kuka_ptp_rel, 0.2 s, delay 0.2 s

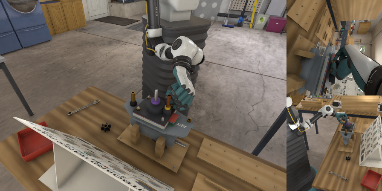R joints 4 -1 103 -35 -62 -20, 471 -344 200, 8 -71 -70, 99 13 -1, 1, tips 18 34 106, 18 58 108, 6 43 71, -9 40 63, -20 39 57. Torso joints 450. Base. Camera 797 -609 562, -71 35 -61, 44 90 1

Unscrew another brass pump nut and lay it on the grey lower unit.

PTP_REL {A1 -0.72, A2 1.73, A3 1.06, A4 4.09, A5 0.38, A6 -2.77}
GRIP(0.0)
SET_thumb({thumb_x -1.1, thumb_y -11.2, thumb_z 5.2})
SET_index({index_x -2.0, index_y 11.0, index_z 5.9})
SET_middle({middle_x 0.0, middle_y 0.0, middle_z 1.2})
SET_ring({ring_x 0.1, ring_y -0.1, ring_z 1.2})
SET_little({little_x -0.5, little_y 0.0, little_z 1.0})
